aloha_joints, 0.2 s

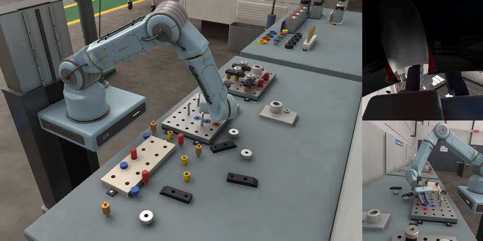R joints -5 54 15 103 39 65 15, 485 277 42, -37 75 -55, -90 -43 1, 22. Torso joints 503. Base. Camera 871 -672 667, -42 72 -56, 86 51 0
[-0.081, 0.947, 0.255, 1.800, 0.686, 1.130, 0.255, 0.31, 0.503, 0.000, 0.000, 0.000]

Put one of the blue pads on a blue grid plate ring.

[-0.086, 0.946, 0.252, 1.801, 0.689, 1.121, 0.258, 0.52, 0.503, 0.000, 0.000, 0.000]
